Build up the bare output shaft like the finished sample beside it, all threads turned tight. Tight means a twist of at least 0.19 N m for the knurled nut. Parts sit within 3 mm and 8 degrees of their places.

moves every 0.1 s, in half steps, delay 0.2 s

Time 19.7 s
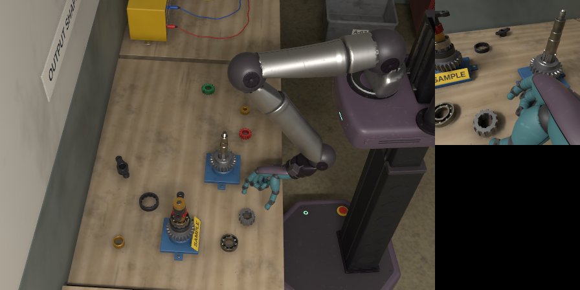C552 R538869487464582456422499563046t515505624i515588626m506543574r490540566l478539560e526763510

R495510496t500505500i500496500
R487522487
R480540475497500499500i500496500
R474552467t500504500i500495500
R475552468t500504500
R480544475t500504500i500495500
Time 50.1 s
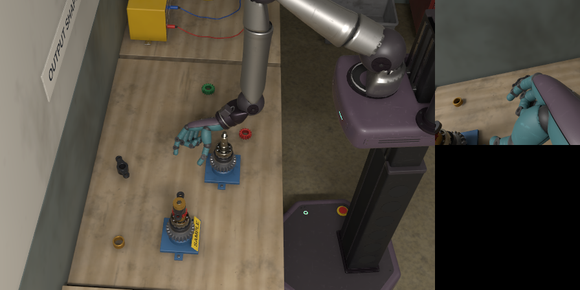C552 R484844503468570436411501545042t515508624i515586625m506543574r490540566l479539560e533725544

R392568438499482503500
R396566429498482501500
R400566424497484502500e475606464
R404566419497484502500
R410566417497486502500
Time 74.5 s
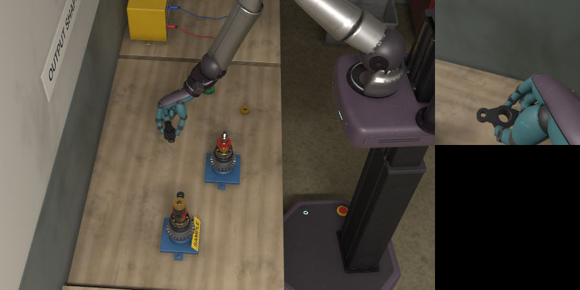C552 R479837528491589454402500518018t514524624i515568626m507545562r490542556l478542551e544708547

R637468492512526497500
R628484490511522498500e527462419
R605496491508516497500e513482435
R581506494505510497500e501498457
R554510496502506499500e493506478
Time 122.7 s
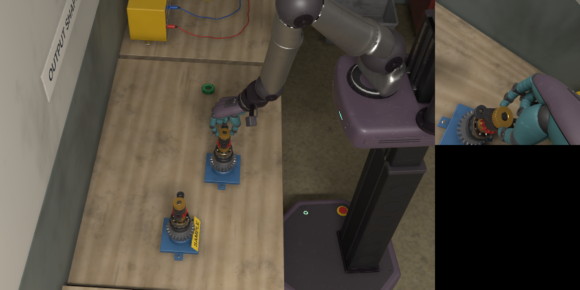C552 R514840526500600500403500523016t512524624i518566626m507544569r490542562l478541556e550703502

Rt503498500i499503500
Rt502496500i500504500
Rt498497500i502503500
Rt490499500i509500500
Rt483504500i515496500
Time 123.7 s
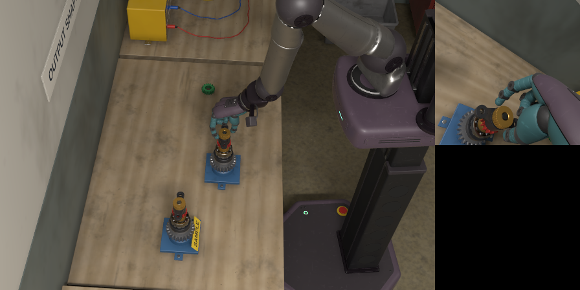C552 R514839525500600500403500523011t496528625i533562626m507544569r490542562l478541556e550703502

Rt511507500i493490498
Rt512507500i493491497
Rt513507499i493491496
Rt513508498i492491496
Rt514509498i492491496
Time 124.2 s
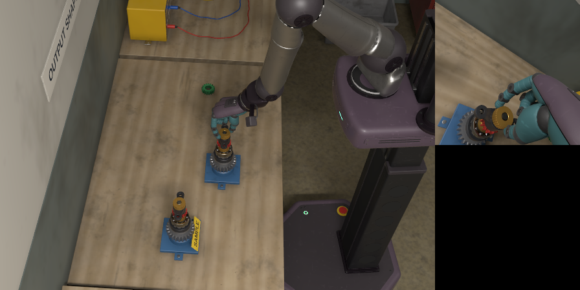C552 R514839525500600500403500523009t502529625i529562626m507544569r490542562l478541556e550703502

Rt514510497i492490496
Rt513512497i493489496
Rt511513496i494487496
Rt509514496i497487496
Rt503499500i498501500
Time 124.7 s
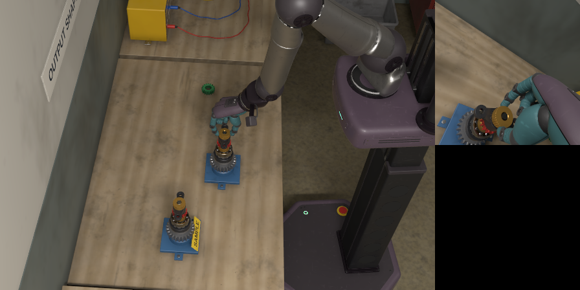C552 R514840526500600500403500523016t513524625i518566626m507544569r490542562l478541556e550703502

Rt502496500i500504500
Rt500496500i500504500
Rt494497500i506502500
Rt485502500i513498500
Rt482507500i517493500
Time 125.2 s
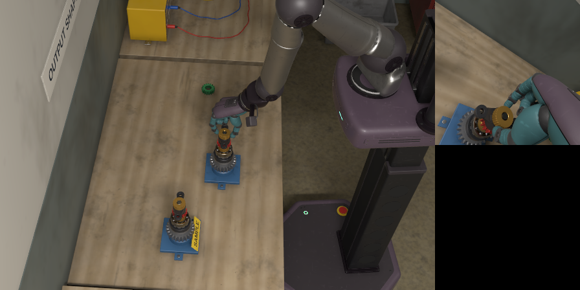C552 R514839525500600500403500523022t517520625i515570626m507544569r490542562l478541556e550703502

Rt486509499i512491499
Rt496510499i504491499
Rt505511499i497489498
Rt509512499i493488497
Rt511508500
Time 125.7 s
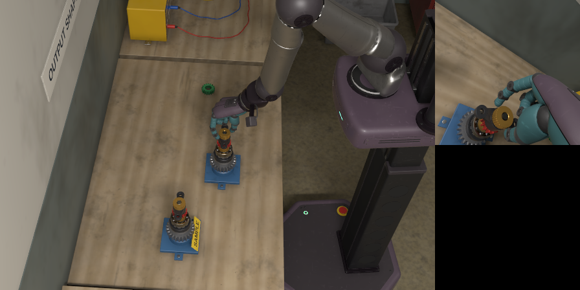C552 R514839525500600500403500523007t498530624i533560625m507544569r490542562l478541556e550703502

Ri493491497
Rt512507500i493491497
Rt513508498i492492496
Rt513509498i491491496
Rt514510497i491491496
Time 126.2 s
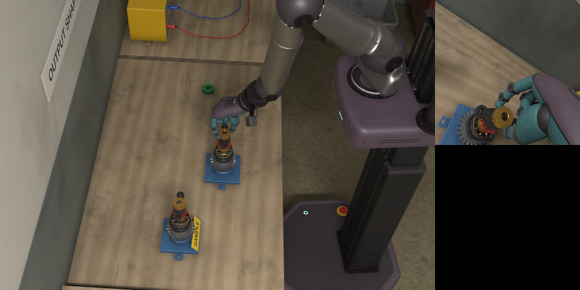C552 R514839525500600500403500523010t502528625i529562626m507544569r490542562l478541556e550703502

Rt513511497i492489496
Rt512513496i494488496
Rt510514496
Rt504500500i497500500
Rt502497500i498503500
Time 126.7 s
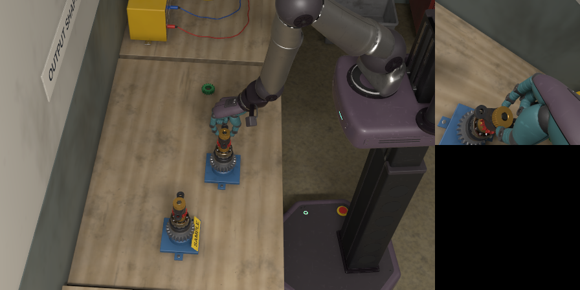C552 R514840525500600500403500523017t515524624i516566626m507544569r490542562l478541556e550703502

Rt501496500i499504500
Rt496497500i503503500
R501500502t489500500i511500500
Rt482505500i516495500
Rt483509500i515492500
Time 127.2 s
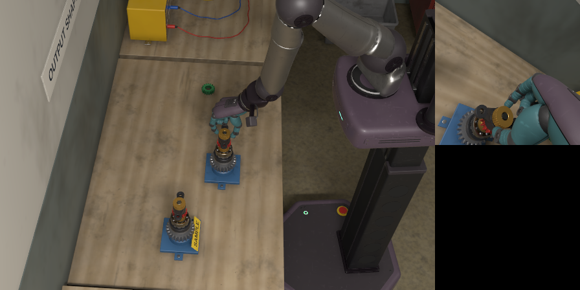C552 R514839525500600500403500523023t515520625i517571626m507544569r490542562l478541556e550703502

Rt491509499i507491499
Rt502511499i499490498
Rt509512499i494488497
Rt510512499i493488497
Rt512507500i494491497
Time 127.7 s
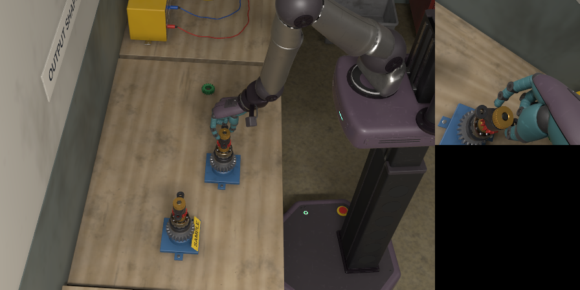C552 R514840525500600500403500523006t498531624i532560625m507544569r490542562l478541556e550703502

Ri493491497
Rt513507499i492491496
Rt513508498i491491496
Rt514509497i491491496
Rt514511497i492490496
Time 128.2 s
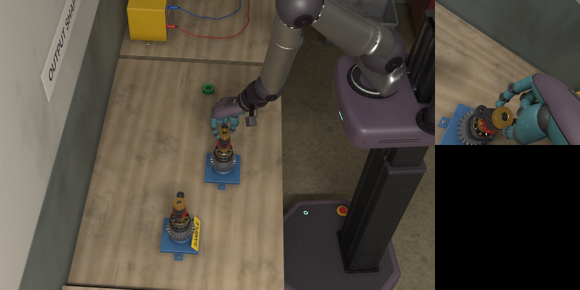C552 R514840525500600500403500523011t502528625i528562626m507544569r490542562l478541556e550703502

Rt513512497i494489496
Rt511514496i496488496
hold
Rt503498500i498502500
Rt502495500i499504500
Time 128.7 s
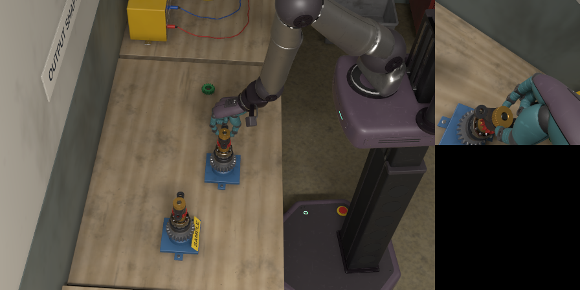C552 R514840526500600500403500523016t515524624i516567625m507544569r490542562l478541556e549703502

Rt499496500i500504500
Rt492498500i507501500
Rt484503500i515497500
R502500503t482508500i517493500
Rt488509500i511492500
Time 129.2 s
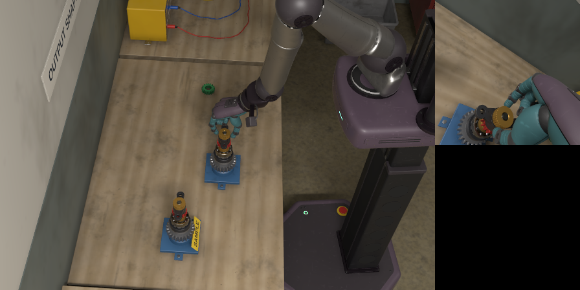C552 R514840525500600500403500523023t512520624i519570626m507544569r490542562l478541556e550703502

Rt498510500i502491499
Rt506512499i495488497
Rt510513499i493487497
Rt511508499i493490497
Rt511507500
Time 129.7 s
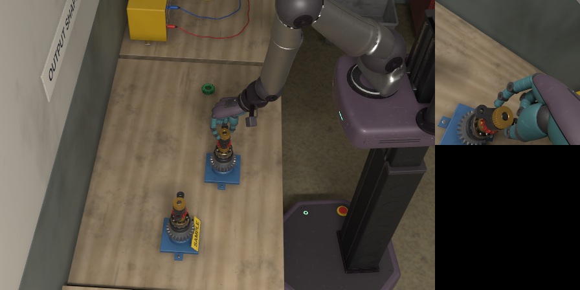C552 R514840525500600500403500523006t499531624i532560625m507544569r490542562l478541556e549703502

Rt512507499i492491496
Rt513508498i492491496
Rt514509498i492491496
Rt513510497i492490496
Rt513512497i493489496
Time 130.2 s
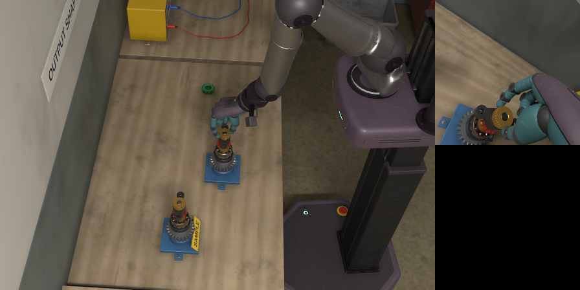C552 R514840525500600500403500523012t504527625i526564626m507544569r490542562l478541556e549703502

Rt512513496i494488496
hold
Rt504499500i497501500
Rt502496500i499504500
Rt501496500i499504500
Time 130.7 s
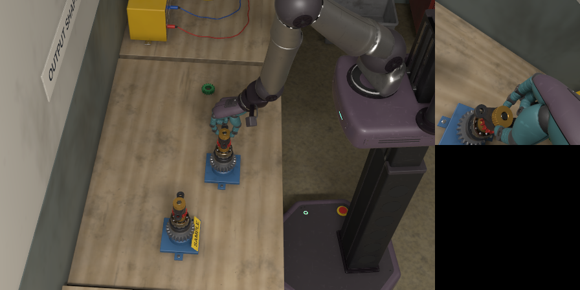C552 R514840526500600500403500523017t516524624i515567626m507544569r490542562l478541556e549703502

Rt495497500i504502500
Rt487501500i512499500
Rt482506500i517494500
Rt484509500i514492500
Rt494510499i506491499
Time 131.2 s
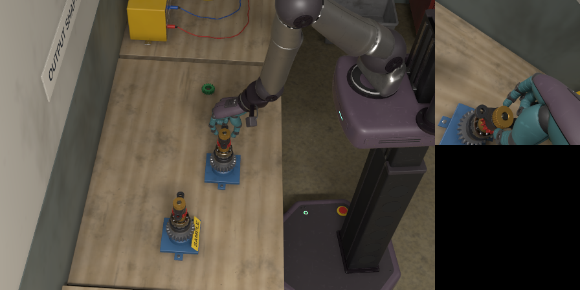C552 R514840525500600500403500523020t504522625i527569626m507544569r490542562l478541556e550703502

Rt504512499i498489498
Rt510513499i493487497
Rt511508500i493490497
Rt511507500
Rt512507499i493491496
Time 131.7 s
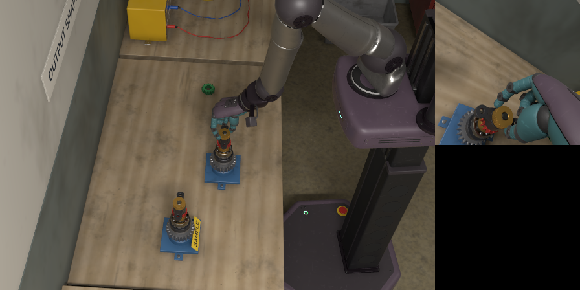C552 R514840525500600500403500523006t499531624i532559625m507544569r490542562l478541556e549703502

Rt512508498i492491496
Rt513508498i491491496
Rt514509497i491491496
Rt514511497i492490496
Rt512513496i493488496
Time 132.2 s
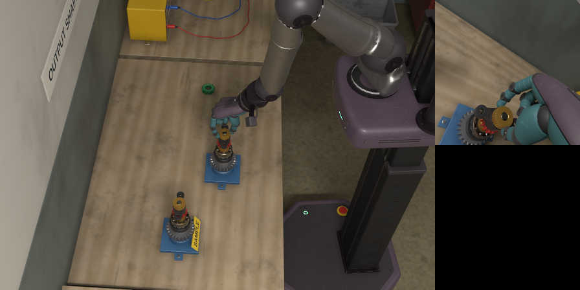C552 R514840525500600500403500523013t505526625i525564626m507544569r490542562l478541556e549703502

Rt511513497
Rt507500500i496500500
Rt506498500i498503500
Rt505496500i498504500
Rt499497500i501502500
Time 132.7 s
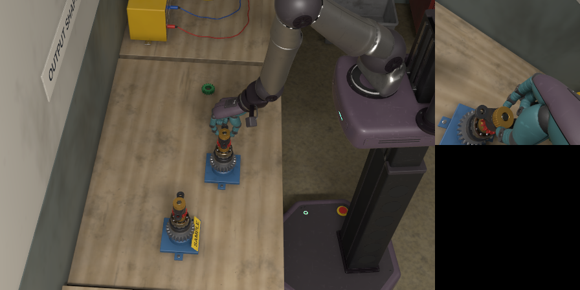C552 R514840525500600500403500523019t514522624i515568626m507544569r490542562l478541556e549703502

Rt491499500i509500500
Rt483504500i516496500
Rt483508500i517492500
Rt489510499i509492499
Rt500511499i501490498
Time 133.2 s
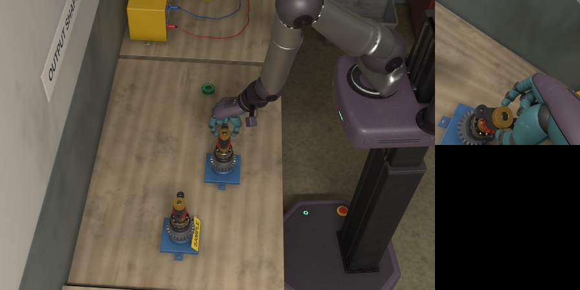C552 R514840525500600500403500523020t504522625i527568626m507544569r490542562l478541556e550703502

Rt507512499i494488497
Rt510512499i493488497
Rt511507500i493491497
Rt511507500i493491497
Rt512507499i492491496
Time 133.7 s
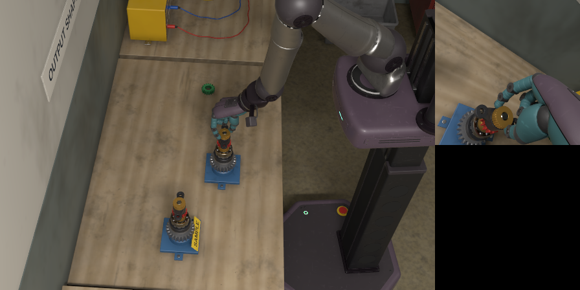C552 R514840525500600500403500523006t500531624i530560625m507544569r490542562l478541556e550703502

Rt514507498i492492496
Rt515507498i491492496
Rt517508498i492491496
Rt517509498i492490496
Rt516511498i494488497
hold
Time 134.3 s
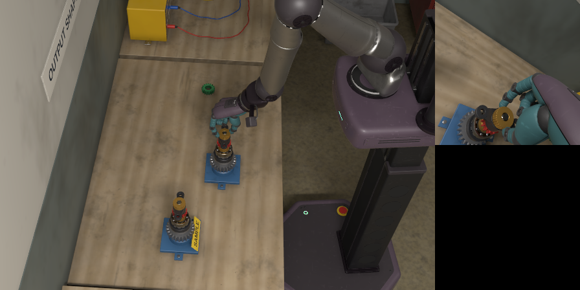C552 R514840525500600500403500523013t504526623i522565625m507544569r490542562l478541556e549703502

Rt510508499i500490498
Rt509500500i500499499
Rt510494501i499505500
Rt508494500
hold
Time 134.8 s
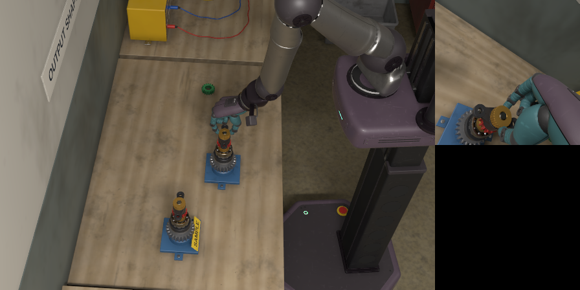C552 R514840526500600500403500523017t511523624i516567626m507544569r490542562l478541556e549703502

Rt499498500
Ri501501500
Rt500501500i500501500
Rt500501500m500500502r500500501
Rt499502500i500501500m499499505r500500502l501499503
Rm499500502
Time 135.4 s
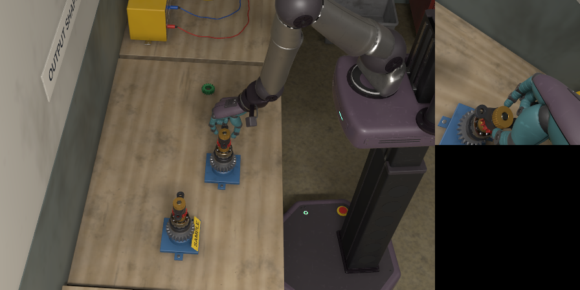C552 R514840525500600500403500523024t517519624i515572626m507544570r490542562l478541556e550703502

Rt499505500i500493499m500500503r500499503l501499503
R503500501i500493499
R503502501t500504500i500494500
Ri501498500
Rt501511498i502488497m500500498r500500499l500500498
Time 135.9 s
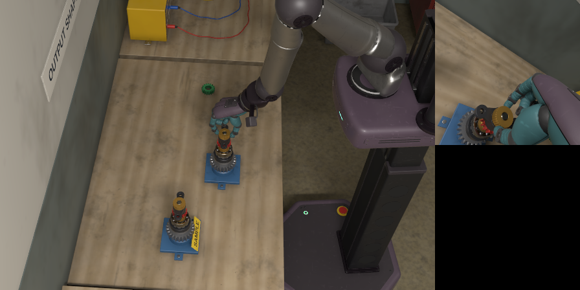C552 R514840525500600500403500523018t515523624i515568626m507544574r490541566l479539560e549703502

Rt501520494i503480493m500500497r500500497
Rt502523493i503477492m500500497l500500497
Rt502524493i503476492m500500497r500500497
Rm500500497r499500497l501501498
Rm500500497l501501498
Rm500500497r500500497l500501498
hold
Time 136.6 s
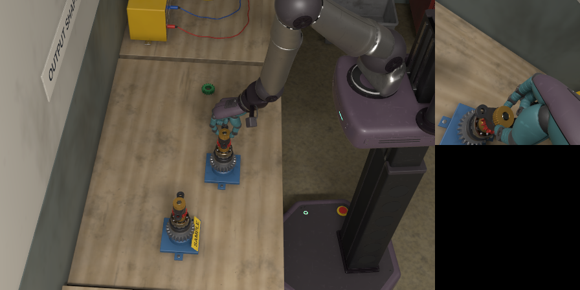C552 R514840525500600500403500523016t515525624i515566625m507544569r490541561l479540555e549703502

Rm500500497r500501497l500500498
hold
Rm500500497l500501498
hold
Rm500501498r500501499l500501498
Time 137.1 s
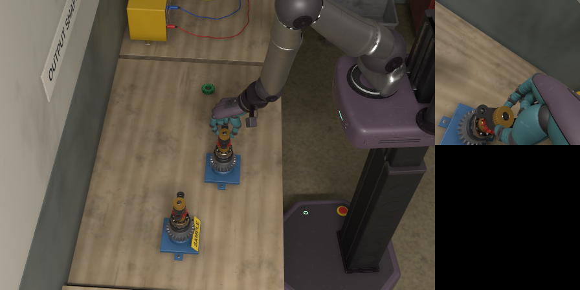C552 R514840525500600500403500523016t515525624i515567625m507544564r490541557l478541552e549703502

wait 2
R501498502500506500500
R503498501500514500500
R503498501500520500500
R503500501500522500500
R502500503500524500500
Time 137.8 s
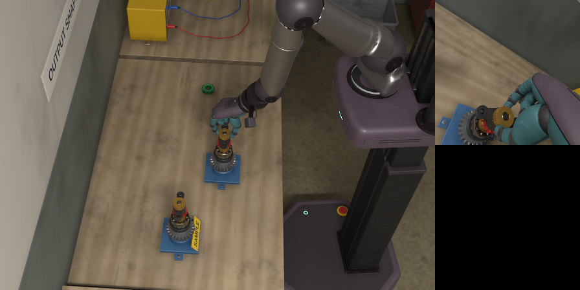C552 R514840525500600500404500529016t514525624i515567625m507545563r490542556l478542551e550704500

R502500503500524500500t506524493r499501499
R503498505500524500500
R503498505500522500500
R503500505500520500500
R503500505500516500500t510524493i503477492
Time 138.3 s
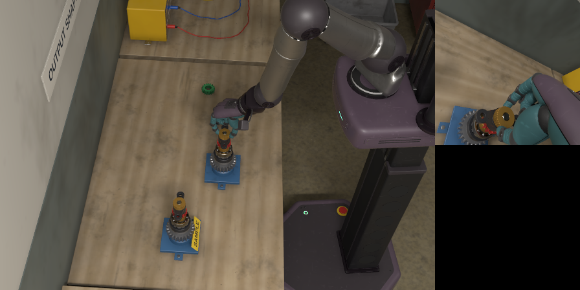C552 R514840525500600500411500545016t510525624i516566625m507545563r489543556l478542551e553704493

R505500504500512500500
R505498504500510500500
R502498503500498500500t512524493
hold
hold
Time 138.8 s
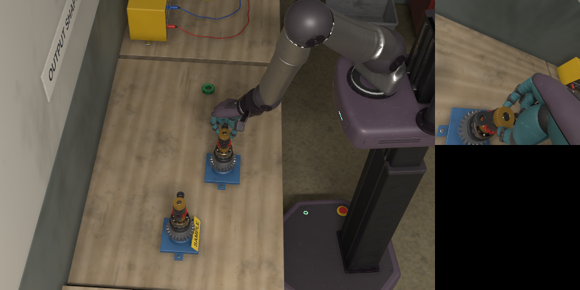C552 R514840525500600500413500550016t510525624i516566625m507545563r489543556l478542551e554705490

Rt513525492
hold
Rt509517496i501485495
Rt502504499i500496499
R501496502t500498500i500501500
Rt500497500i500503500
Rt501494500i500506500m500500501r500499501l500500501
Rt503482500i500520500m500499505r500498504l500498504
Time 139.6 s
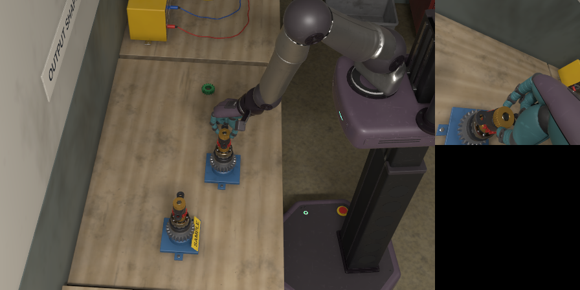C552 R514840525500600500412500548020t510522624i516569626m507545563r489543556l478542551e554705491

Rt503477500i499525500m500499506l500499503
Rt503483500i499518500m499500506r500499506l501498505
R502494503498500501500m499500506l501500503
R503478505493500504500t501498500m500500505r500499504l500500503
R504458507485498507500r500499503l500500502
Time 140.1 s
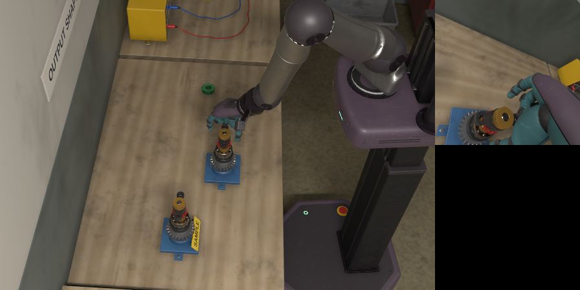C552 R514840525500600500412500548055t514499624i515595626m506544571r490541562l478540556e554705491

R507438515475496513500r500500502
R507428522467494516500r500500502l501500501
R506430529464492518500l501500501
R505438535464492518500
R504448540464496518500
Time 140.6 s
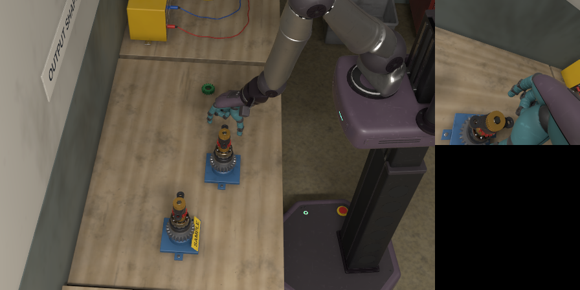C552 R515828527492598483411500546056t515498624i515595626m507544574r490540566l478540559e557692513

R504456547464498518500l500499501
R504464559462502519500
R503468569461504520500
R503474581458508519500
R505476582460508518500
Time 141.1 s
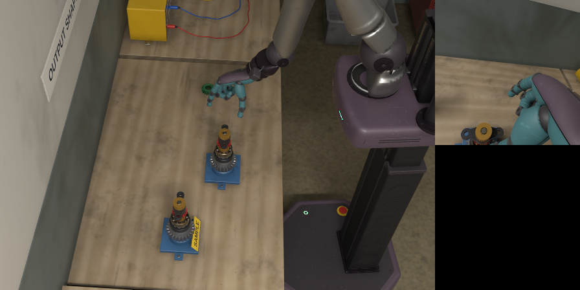C552 R514819536479589459411500545056t515498624i515595626m507544574r490540566l478539560e563688542

R509476577466508517500
R508478561475504513500
R507484538
hold
hold
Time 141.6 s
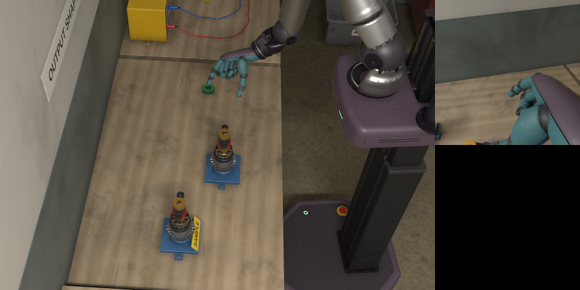C552 R515814550468575442413501549056t515498624i515595626m507544574r490540566l478539560e568691560

hold
hold
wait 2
R502500496
hold
hold
